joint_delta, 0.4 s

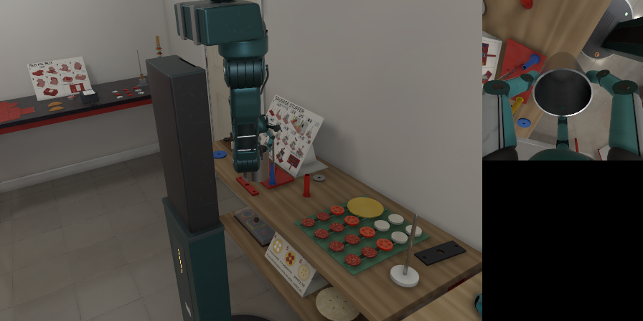R joints -66 12 115 -38 -105 -130, 284 304 215, -1 -1 -100, -100 2 1, 83, tips 0 -50 152, 43 25 152, -42 24 152. Torso joints 812. Base. Camera -398 -912 906, 39 79 -46, 88 -47 -5

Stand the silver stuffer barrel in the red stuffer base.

R458610259505594602485t500528493i463479487m536482488 B500500500
